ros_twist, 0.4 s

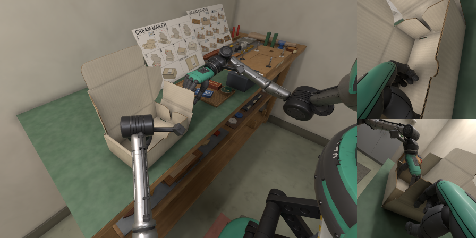R 516 -180 90, 11 45 -89, 21 86 46, 18, tips 15 23 124, 15 69 125, 6 43 75, -10 40 66, -22 39 60. L 548 52 17, 12 9 -99, -69 72 -2, 70, tips 13 -2 124, 20 -87 125, 4 -88 125, -12 -89 121, -28 -91 108. Base. Camera 213 290 477, 47 -60 -65, -79 -61 -1

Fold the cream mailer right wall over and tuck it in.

right_twist: {linear: {x: 0.004, y: 0.117, z: 0.008}, angular: {x: -0.12, y: 0.05, z: 0.08}}
right_gripper: {position: 0.018}
right_thumb: {thumb_x: 0.000, thumb_y: 0.000, thumb_z: 0.000}
right_index: {index_x: 0.000, index_y: 0.000, index_z: 0.000}
right_middle: {middle_x: 0.000, middle_y: 0.000, middle_z: 0.000}
right_ring: {ring_x: 0.000, ring_y: 0.000, ring_z: 0.000}
right_little: {little_x: 0.000, little_y: 0.000, little_z: 0.000}
left_twist: {linear: {x: 0.000, y: 0.000, z: 0.000}, angular: {x: 0.00, y: 0.00, z: 0.00}}
left_gripper: {position: 0.066}
left_thumb: {thumb_x: 0.000, thumb_y: 0.000, thumb_z: 0.000}
left_index: {index_x: 0.000, index_y: 0.000, index_z: 0.000}
left_middle: {middle_x: 0.000, middle_y: 0.000, middle_z: 0.000}
left_ring: {ring_x: 0.000, ring_y: 0.000, ring_z: 0.000}
left_little: {little_x: 0.000, little_y: 0.000, little_z: 0.000}
cmd_vel: {linear: {x: 0.000, y: 0.000}, angular: {z: 0.000}}
